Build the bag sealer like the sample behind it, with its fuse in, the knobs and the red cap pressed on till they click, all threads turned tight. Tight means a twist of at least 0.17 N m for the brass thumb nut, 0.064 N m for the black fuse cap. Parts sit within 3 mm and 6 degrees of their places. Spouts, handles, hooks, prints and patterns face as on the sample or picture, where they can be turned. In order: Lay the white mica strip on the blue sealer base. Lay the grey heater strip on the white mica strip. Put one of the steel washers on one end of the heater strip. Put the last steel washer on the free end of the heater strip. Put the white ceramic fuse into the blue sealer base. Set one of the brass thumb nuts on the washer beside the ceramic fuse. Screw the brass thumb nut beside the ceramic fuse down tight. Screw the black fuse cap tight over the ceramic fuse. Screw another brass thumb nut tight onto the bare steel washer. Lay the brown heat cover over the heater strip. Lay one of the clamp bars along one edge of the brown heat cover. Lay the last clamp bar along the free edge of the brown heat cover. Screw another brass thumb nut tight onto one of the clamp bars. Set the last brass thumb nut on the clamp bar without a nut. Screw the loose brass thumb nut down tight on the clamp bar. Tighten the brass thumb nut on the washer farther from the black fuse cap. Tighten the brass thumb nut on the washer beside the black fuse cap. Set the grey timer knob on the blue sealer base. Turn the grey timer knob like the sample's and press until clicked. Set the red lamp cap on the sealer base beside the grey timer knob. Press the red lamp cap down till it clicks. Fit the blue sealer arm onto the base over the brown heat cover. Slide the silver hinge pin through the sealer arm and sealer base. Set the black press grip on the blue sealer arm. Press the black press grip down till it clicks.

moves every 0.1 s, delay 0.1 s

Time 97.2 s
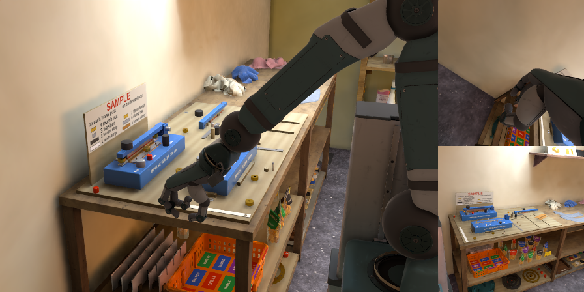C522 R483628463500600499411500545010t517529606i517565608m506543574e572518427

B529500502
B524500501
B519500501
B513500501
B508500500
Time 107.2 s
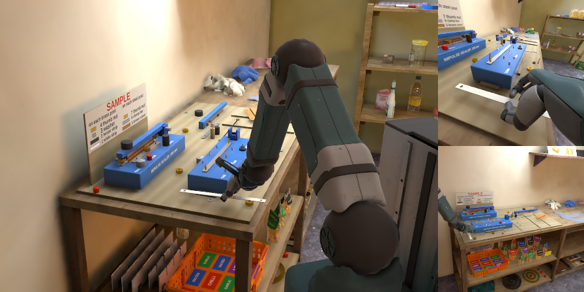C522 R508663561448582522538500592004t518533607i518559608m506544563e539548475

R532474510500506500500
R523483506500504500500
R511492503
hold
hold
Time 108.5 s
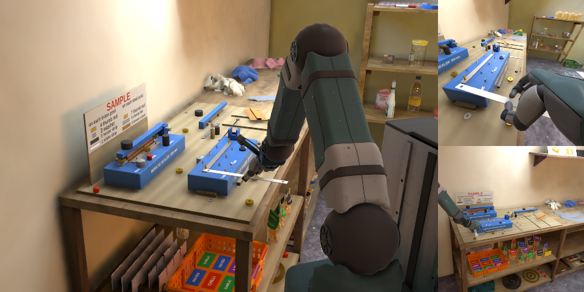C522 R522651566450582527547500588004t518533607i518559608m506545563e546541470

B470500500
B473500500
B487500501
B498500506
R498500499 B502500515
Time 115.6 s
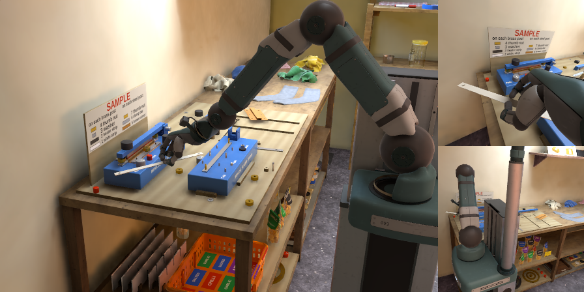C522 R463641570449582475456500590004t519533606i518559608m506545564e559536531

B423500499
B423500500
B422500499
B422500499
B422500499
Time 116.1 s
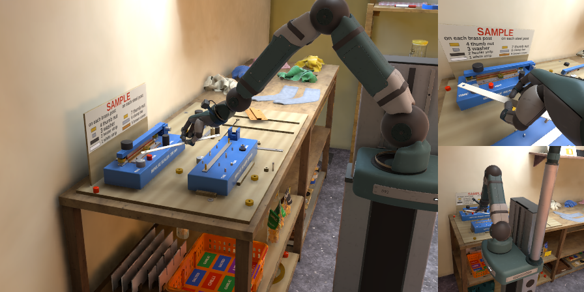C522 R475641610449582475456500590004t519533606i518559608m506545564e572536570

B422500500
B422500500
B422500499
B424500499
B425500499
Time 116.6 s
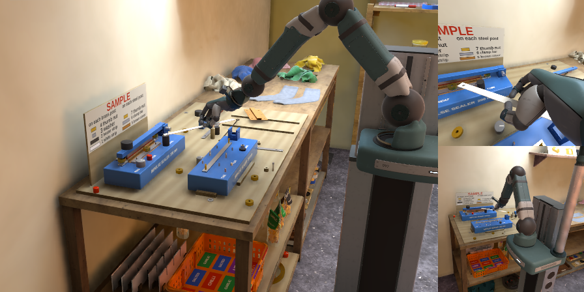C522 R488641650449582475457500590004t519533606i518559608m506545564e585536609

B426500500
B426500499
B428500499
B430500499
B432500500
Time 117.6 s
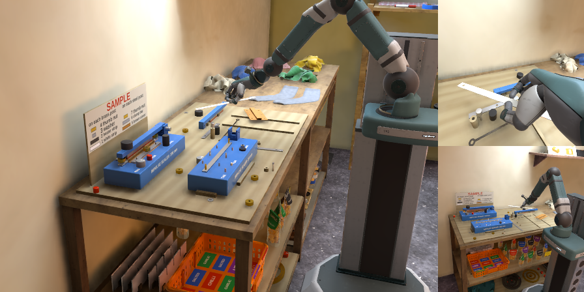C522 R512641720449582476457500590004t519533606i518559608m506545564e608536680

B447500500
B451500500
B454500500
B457500499
B460500499
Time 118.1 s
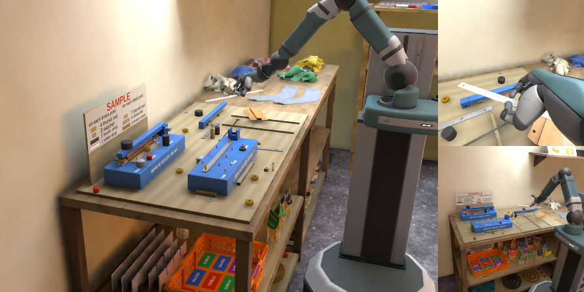C522 R521641747449582476457500590004t519533606i518559608m506545564e617536706

B463500500
B467500500
B471500500
B475500500
B479500500
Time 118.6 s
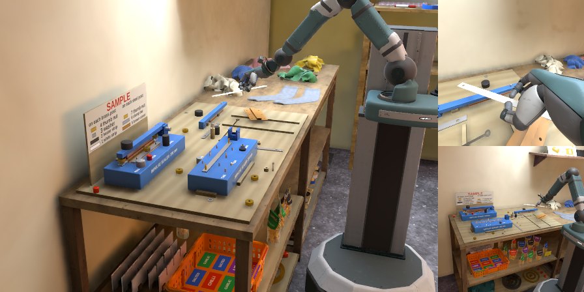C522 R527641765449582476457500590004t519533606i518559608m506545564e623536724

B483500500
B487500500
B491500500
B495500500
hold
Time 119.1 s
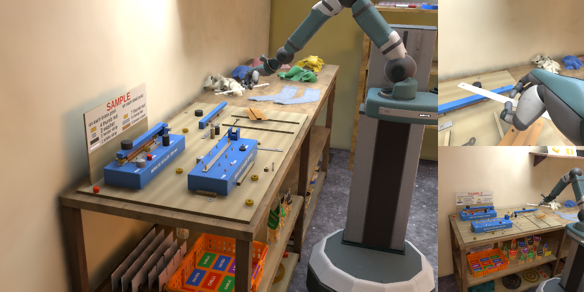C522 R529641773449582476457500590004t519533606i518559608m506545564e626536732

hold
hold
hold
hold
Rt499503499i501495497 B508500500
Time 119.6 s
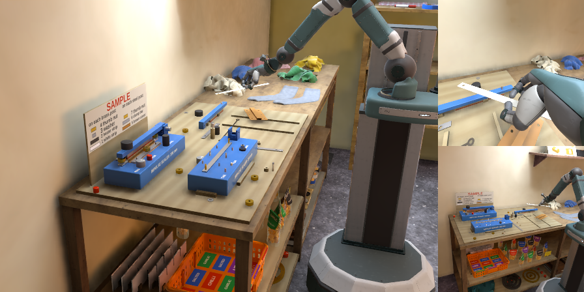C522 R530641773449582476457500590004t519533606i518559608m506545564e626536733

B522500499
B534500499
B535500499
B523500500
hold
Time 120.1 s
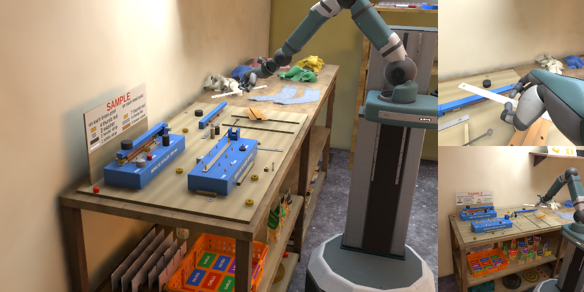C522 R525641761449582476457500590004t518532607i519559607m506545564e622536722

hold
hold
hold
hold
hold
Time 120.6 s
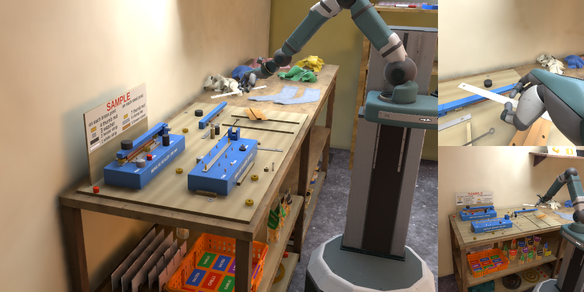C522 R525641761449582476457500590004t518532607i519559607m506545564e621536720

R497500484500497500500
R494501465500494500500
R491501453500492501500
R490501448499491501500t500504497i500497498
R490501446499491501500
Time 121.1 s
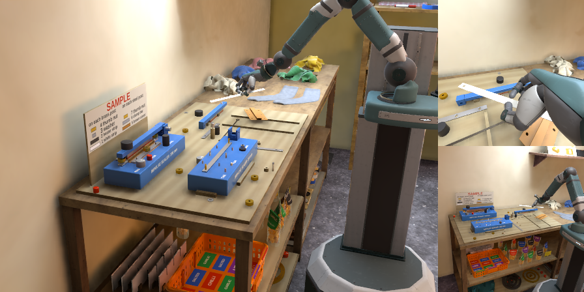C522 R523642746450582471450499586004t518532607i519559607m506545564e621535716

R490501445499491500500
R489501444499490500500i501496499
R489501444499490501500m500500499
R489501443499490501500t500504498i501495498
R490501443499490500500
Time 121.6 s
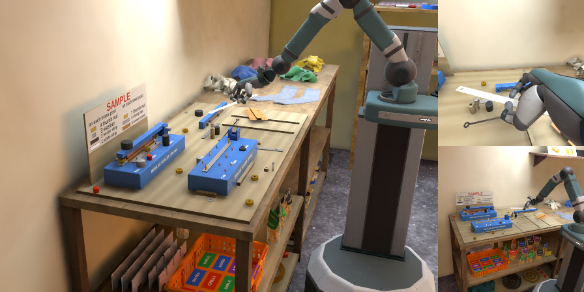C522 R518642717455581462435500576004t518533606i519559608m506545564e619535706

R490501444499490500500
R490501444499490501500t501505498i501494497
R489501444499490501500t501506497i501493496
R490501444499491500500
R490502444499491500500t500508496i501492496
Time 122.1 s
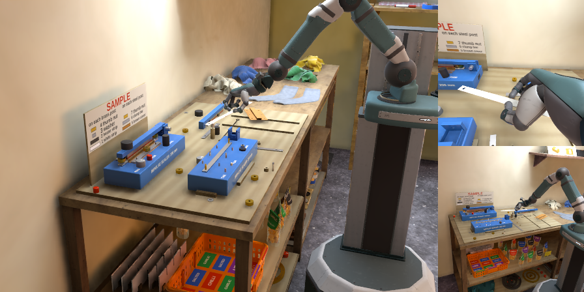C522 R512643688463581454423500563004t518533607i518559608m506545563e615536696

R490501444499491501500i502491495
R490501444499491501500
R490501444499491500500
R490501444499491500500
R490501444499492500500
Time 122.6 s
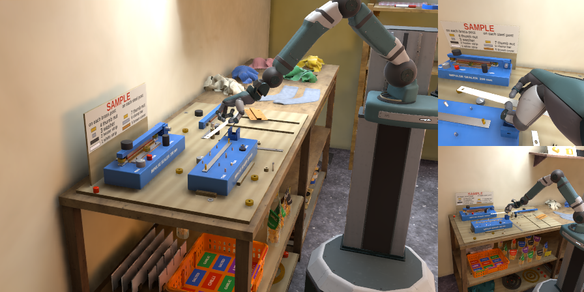C522 R507644659471580447413501550004t518533607i519559608m506545563e611541686

R490501445499492500500
R490502445499492501500
R491505446499493501500
R492510449499493500500
R494516462499495500500
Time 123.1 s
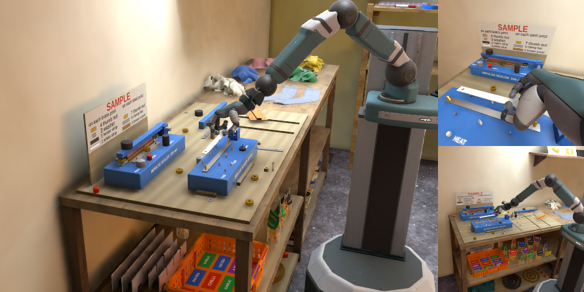C522 R502646631478579443407502537004t518533607i519559608m506545563e606548675

R496520478
R499514490499499501500t501507496i501492496
R500506497t500504497i500495497m500501499
Rt500504498i500496498m500501500
hold
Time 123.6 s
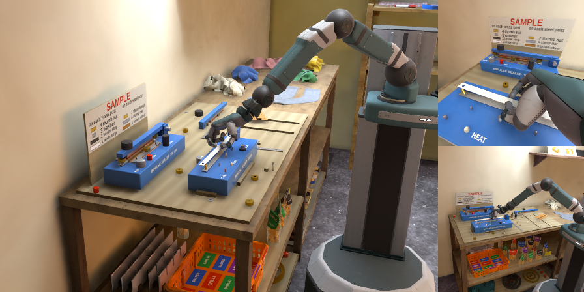C522 R501652622480578441406501533004t518533607i518559608m506545563e602556669

Rm500500501
hold
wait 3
R501500500501499503500
R501500500502497505500
R501503500502497505500
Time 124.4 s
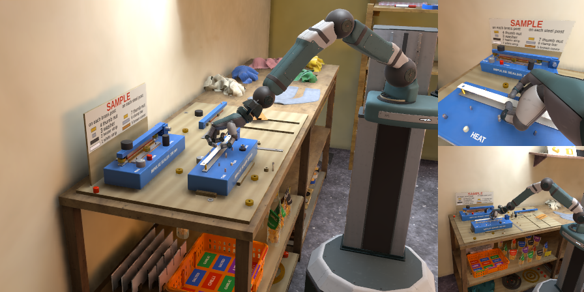C522 R501652622479578441405499532004t518533607i518559608m506545563e602556670

R501506500501498504500
R501508499
R500509499
R500509500
R500508500
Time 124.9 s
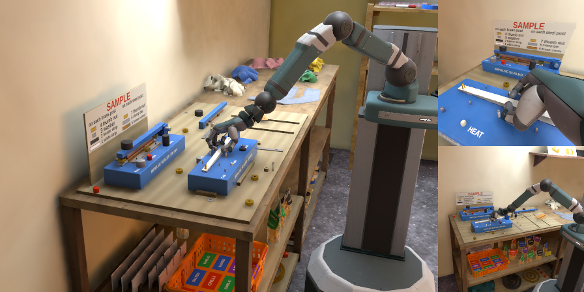C522 R501656622477578442405494530004t518533607i518559608m506545563e601557669

R500505500
Ri501495498
Ri501496498
R500500500
Rt500503498i500497498
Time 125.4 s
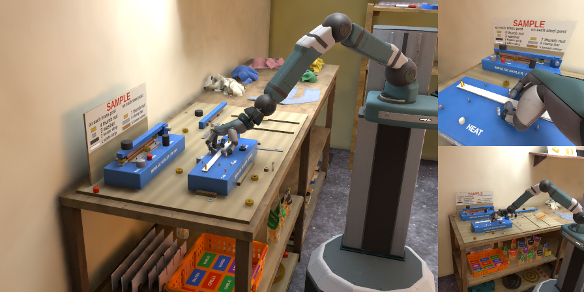C522 R501658622477578442405494530004t518533607i518559608m506545563e601559669

Rt500501500i500499500
Rt500499500i500501500
Rt500496500i500503500
Ri500504500
Rt500499500m500499504
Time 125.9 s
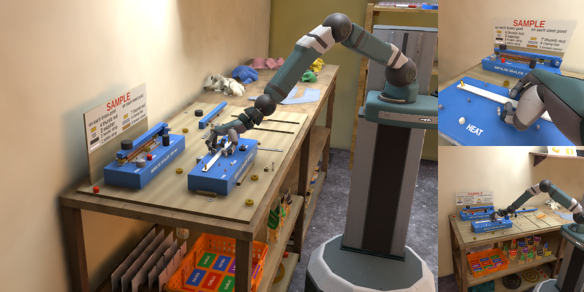C522 R501658622477578442405494530008t518530607i518561608m506545563e601559669

R500499500m500498507
R500493500m500498508
R500486500m500500506
R500478500
R500474500m500500502
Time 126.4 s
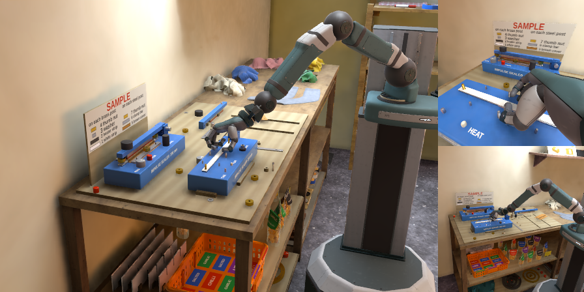C522 R501654622477578442405494530008t518530607i518563608m506543573e602557669

R501482500
R500493500m500500501
hold
hold
hold
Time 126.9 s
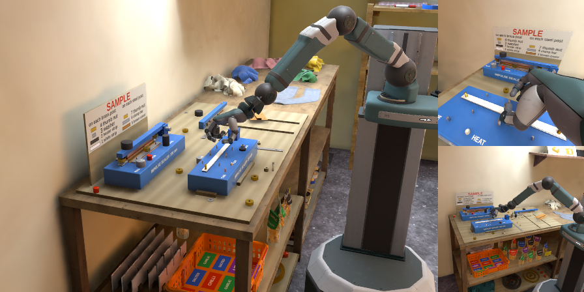C522 R501648622477578442405494530008t518530607i518563608m506543574e604553670

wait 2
B503500500
B511500499
B517500499
B513500499
hold
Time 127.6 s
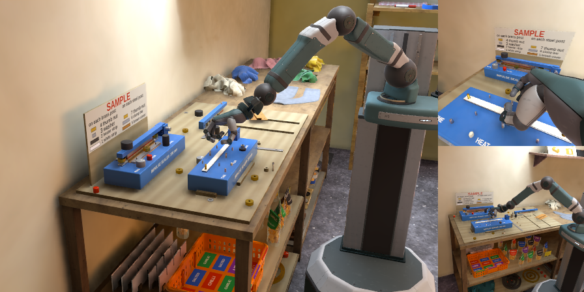C522 R500648619477578442405494530008t518530607i518563608m506543574e603553667

hold
hold
hold
hold
hold
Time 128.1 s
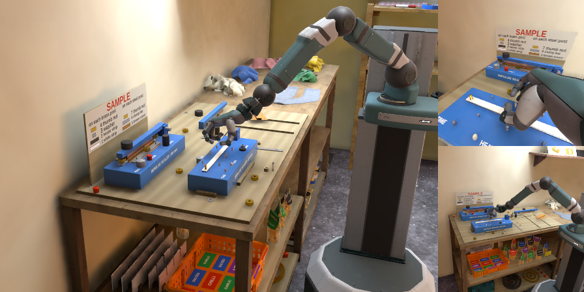C522 R499648618477578442405494530008t518530607i518563608m506543574e602553665

R502494512502500500500t500501499i500499499
R503489524505500499500t500503498i500496498m500500499
R505490539507501499500t500502500i500499500m499500500
R506495549509501499500t500503499i500497499m500500499
R507500553510501498500t500506498i501495498m500500497
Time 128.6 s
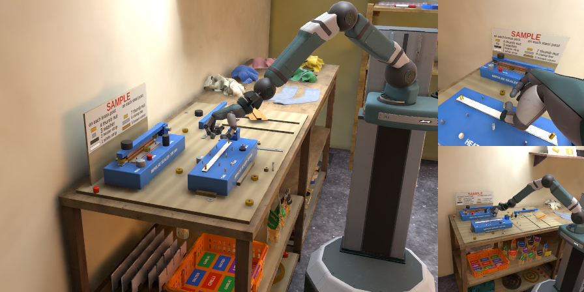C522 R500645627477582447405492530005t518532605i518561607m506543574e605549670

R507501554510501497500t499500500i500499500m500500501
R506501554510501497500t500498501i500502501
R506501554509501497500t500497502
R506501554509501497500
R506501554509501497500
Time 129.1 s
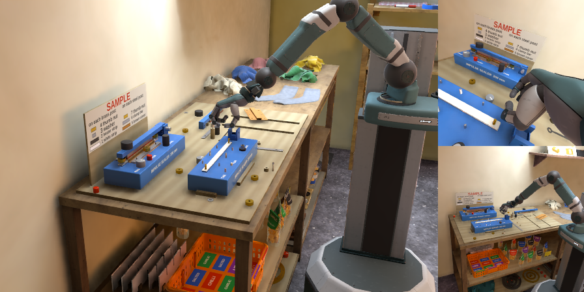C522 R504645656480590462405491531004t518533606i518561607m506543574e608542680

R507502555509501496500
R506501555508501495500
R506501555508501495500
R506501556508501495500
R506502556508501495500
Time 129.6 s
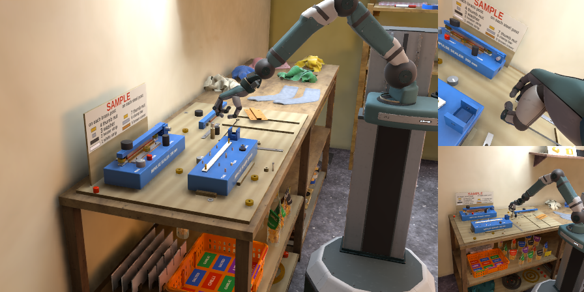C522 R508646684486596477405493531005t518533607i518561608m506543574e610540690

R506503555507501495500
R506506554507501495500
R506512553506501495500
R505524546505500495500
R504534536504500496500
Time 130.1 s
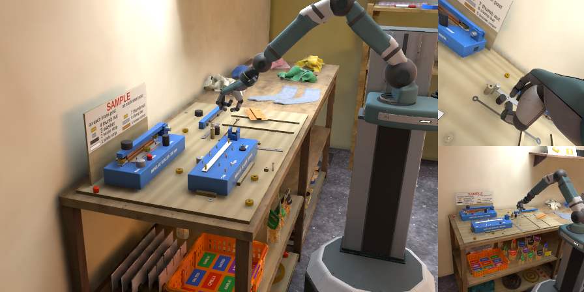C522 R511649713494599490405498532005t518533607i518561608m506543574e609541700

R503536521
R502531509501500500500
R501518503
hold
hold
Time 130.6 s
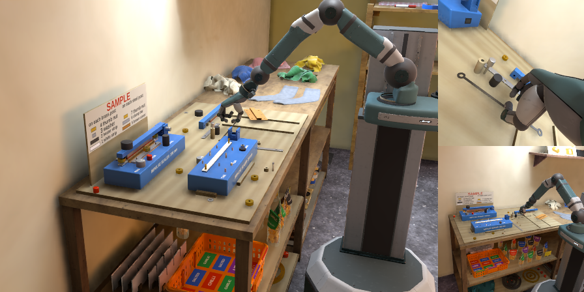C522 R512665723498600494405500532005t518533607i518561608m506543574e603550706

R500500500
R500502500
R500511500
R499520501
R498519501
